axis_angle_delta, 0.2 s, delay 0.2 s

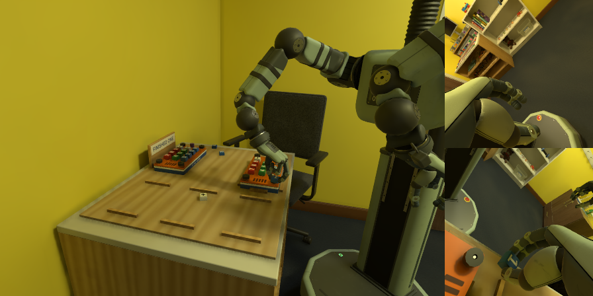R 455 -116 81, -1 1 -100, -48 88 1, 18, tips 13 24 104, 20 56 105, 5 55 105, -8 34 49. L 357 239 151, 1 0 -100, 86 -50 1, 35, tips 12 -15 104, 20 -63 105, 6 -63 105, -9 -34 56. Base. Camera 948 436 433, -45 -83 -33, -88 48 0

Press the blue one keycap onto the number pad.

right position: -2.9 -4.2 0.4; rotation: -0.01 0.01 -1.00 46.4; gripper: 0.4; thumb: 0.2 1.9 -0.7; index: -0.1 -0.9 -0.3; middle: 0.0 -1.0 -0.4; ring: 0.0 0.1 -0.2
left position: 0.0 0.0 0.0; rotation: 0.91 -0.38 -0.15 0.1; gripper: 3.5; thumb: 0.0 0.0 0.0; index: 0.0 0.0 0.0; middle: 0.0 0.0 0.0; ring: 0.0 0.0 0.0
base: 0.0 0.0 0.0
